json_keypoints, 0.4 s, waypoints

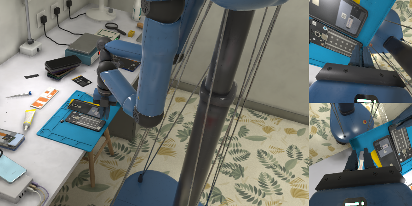R 349 -146 51, -34 33 -88, 25 93 26, 22. L 311 12 47, 0 0 -100, -96 -29 0, 13. Base. Camera -130 1092 989, 17 -79 -59, -94 -30 13
{"right": {"points": [389.8, -185.7, 156.1, 343.9, -165.1, 45.1, 354.4, -126.1, 55.9]}, "left": {"points": [310.8, 11.9, 167.4, 295.2, 7.0, 47.4, 326.3, 16.5, 47.4]}, "base": [0.0, 0.0, 0.000]}

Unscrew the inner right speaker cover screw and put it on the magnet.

{"right": {"points": [390.0, -185.7, 156.0, 344.0, -165.1, 45.1, 354.6, -126.1, 55.8]}, "left": {"points": [310.2, 12.3, 166.1, 296.7, 21.5, 46.1, 323.4, 2.9, 46.1]}, "base": [0.1, 0.1, 0.000]}
